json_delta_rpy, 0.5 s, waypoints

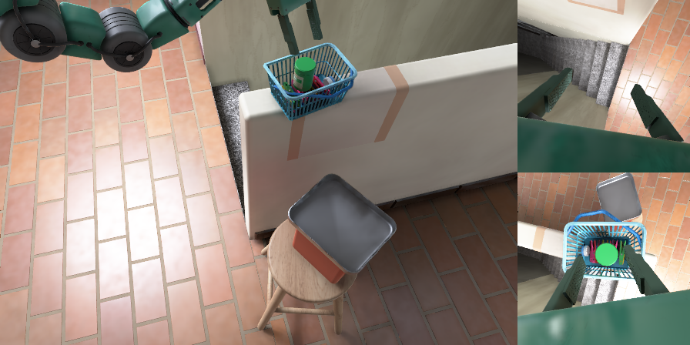R 491 -404 1017, 9 -49 -86, -98 -19 0, 66. L 531 -56 1064, 14 -27 -95, -94 28 -21, 104. Base. Camera 38 -942 1596, 27 44 -86, 86 -51 1

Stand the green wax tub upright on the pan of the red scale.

{"right": {"position": {"x": -1.5, "y": 3.5, "z": -55.2}, "rotation": {"roll": 0.0, "pitch": 0.1, "yaw": 8.7}}, "base": {"forward": 0.1, "left": -0.1, "turn_left": 0.0}}
